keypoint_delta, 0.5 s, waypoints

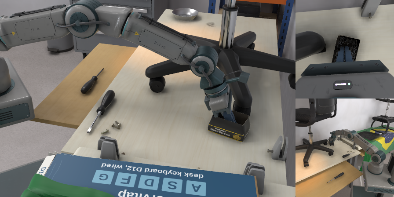R 261 639 898, 45 89 -10, -23 1 -97, 4. Camera 1411, 1 52 85, 100 -1 0

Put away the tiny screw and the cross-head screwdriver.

R500503500498500495500500504
